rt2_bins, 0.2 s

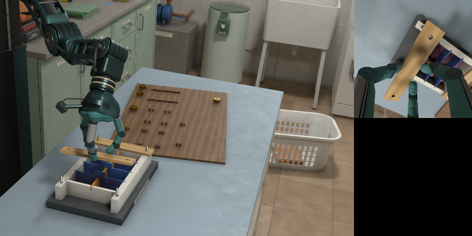R 656 -211 167, 1 -4 -100, -42 91 -4, 41, tips 0 -32 152, 23 13 151, -23 13 151. Base. Camera 1449 -982 800, -53 73 -44, 79 61 8

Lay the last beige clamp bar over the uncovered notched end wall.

0 125 114 120 129 128 121 210 128 128 128 128 128 128 128 128 128 128 128 128
